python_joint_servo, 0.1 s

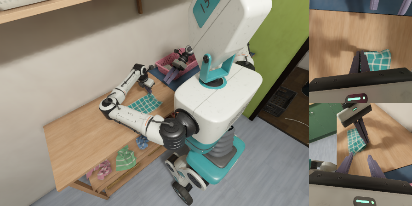R joints 97 64 -107 109 -46 43 -37, 452 -119 117, 10 78 -62, 86 -38 -33, 54. L joints 85 22 -87 89 85 -74 -12, 512 3 57, 12 -27 -96, -98 -20 -7, 3. Torso joints 299. Base. Camera -118 419 773, 54 -38 -75, -66 -75 -9
right.servo_j([1.688, 1.120, -1.866, 1.902, -0.797, 0.757, -0.643])
right.gripper.move(0.054)
left.servo_j([1.482, 0.385, -1.512, 1.555, 1.479, -1.299, -0.211])
left.gripper.move(0.003)
torso.move(0.299)
base.move(0.000, 0.000, 0.000)

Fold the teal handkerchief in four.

left.servo_j([1.486, 0.390, -1.477, 1.553, 1.511, -1.297, -0.195])
left.gripper.move(0.006)
